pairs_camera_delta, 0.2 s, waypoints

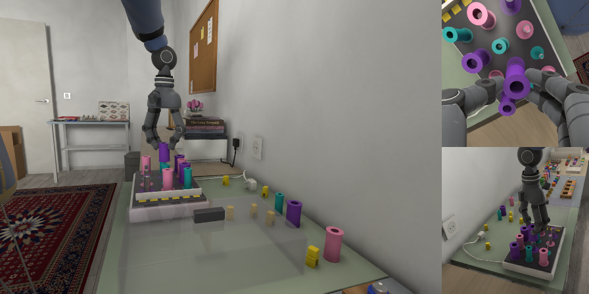R -184 -13 765, -4 98 18, -96 -9 28, 25, tips 0 -25 176, 15 22 178, -15 23 178. Base. Camera 301, 4 -98 -18

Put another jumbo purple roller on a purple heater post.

position x=+0 y=+4 z=+1 rotation rx=+0.2 ry=-0.1 rz=+0.6 grip=-15 thumb thumb_x=+0 thumb_y=+14 thumb_z=-5 index index_x=+0 index_y=-12 index_z=-4 middle middle_x=+0 middle_y=-12 middle_z=-4 | base forward=+0 left=+0 turn_left=+0.0
